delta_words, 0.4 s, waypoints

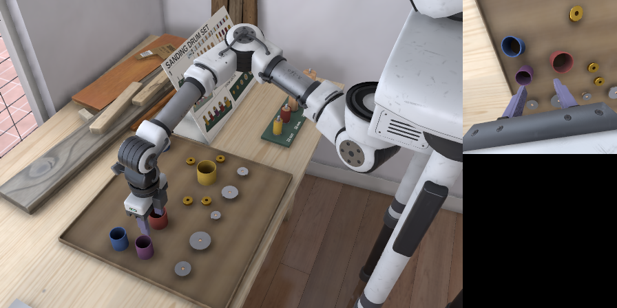R -184 848 630, 1 100 0, 38 0 93, 55. Base. Camera 952, 1 70 71, 100 -1 0

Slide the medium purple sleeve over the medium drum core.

R left 24 down 23 near 30 tipaway 0
